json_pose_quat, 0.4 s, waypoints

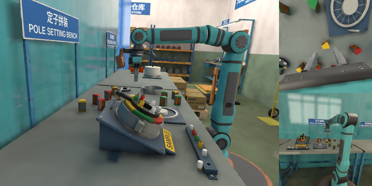R 527 248 156, 0 0 -100, -38 92 0, 51. Base. Camera 139 1194 321, 35 -91 -23, -93 -37 6
{"arm": {"position": [0.527, 0.248, 0.156], "rotation": [0.001, 0.195, -0.981, -0.002], "gripper": 0.051}, "base": [0.000, 0.000, 0.000]}

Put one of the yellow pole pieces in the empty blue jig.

{"arm": {"position": [0.541, 0.251, 0.089], "rotation": [0.000, 0.273, -0.962, -0.001]}}
